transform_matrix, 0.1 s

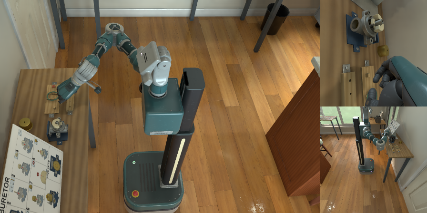R 479 -151 935, 29 -35 -89, 69 72 -5, 4, tips 17 32 106, 18 60 107, 6 43 74, -10 40 66, -21 39 59. Base. Camera 217 815 2193, -13 -58 -81, -99 9 9
matrix: -0.658 0.694 0.293 0.479 0.603 0.718 -0.347 -0.151 -0.451 -0.052 -0.891 0.935; gripper: 0.004; thumb: 0.017 0.032 0.106; index: 0.018 0.060 0.107; middle: 0.006 0.043 0.074; ring: -0.010 0.040 0.066; little: -0.021 0.039 0.059
base: 0.000 0.000 0.000

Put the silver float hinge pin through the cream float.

matrix: -0.536 0.790 0.298 0.473 0.663 0.612 -0.431 -0.179 -0.523 -0.033 -0.852 0.921; thumb: 0.017 0.033 0.107; index: 0.018 0.061 0.108; little: -0.021 0.039 0.060
